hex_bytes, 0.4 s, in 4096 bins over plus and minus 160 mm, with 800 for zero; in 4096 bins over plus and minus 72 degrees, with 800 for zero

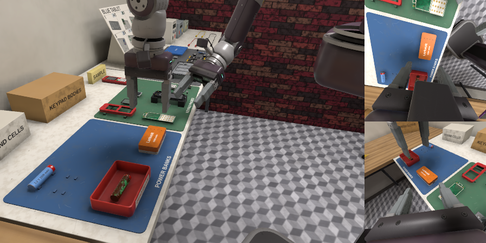R 34 293 640, -57 55 -62, -74 0 68, 68. L -63 261 519, 0 100 -1, 99 -1 -17, 68. Base. Camera 395, 3 51 86, 100 -6 0

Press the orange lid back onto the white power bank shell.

done
